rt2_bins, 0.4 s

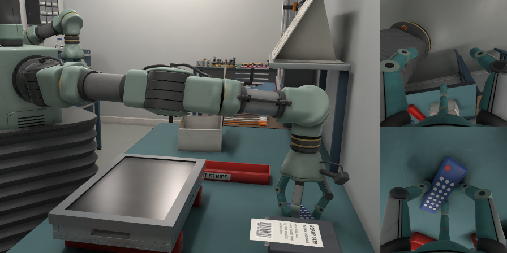R 382 -730 15, 0 0 -100, -85 53 0, 45, tips 0 -36 147, 23 16 145, -22 16 145. L 353 368 191, 0 0 -100, 56 83 0, 112, tips 0 64 147, 55 -32 146, -55 -31 147. Base. Camera -297 -1189 404, 61 75 -24, 78 -63 1

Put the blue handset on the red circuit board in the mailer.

0 129 128 151 128 128 128 200 128 128 128 129 127 128 126 127 128 128 128 128 128 128 128 54 128 128 128 128 128 128 128 128 128 128 128 128
